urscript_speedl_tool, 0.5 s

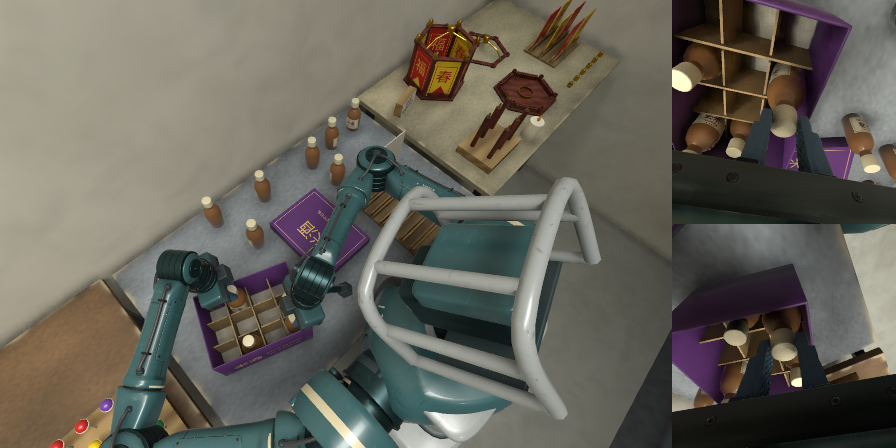R -60 837 206, -23 97 -10, 41 0 -91, 26. L -216 838 263, 22 97 10, -41 0 91, 26. Base. Camera 1008, 4 88 47, 100 -4 0

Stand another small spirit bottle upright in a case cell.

speedl(in_tool([0.017, 0.001, 0.064, 0.00, 0.00, 0.00]), a=5) # right
rq_move(255) # right
speedl(in_tool([0.015, 0.001, 0.065, 0.00, 0.00, 0.00]), a=5) # left
rq_move(253) # left
set_base([0.000, 0.000, 0.000])
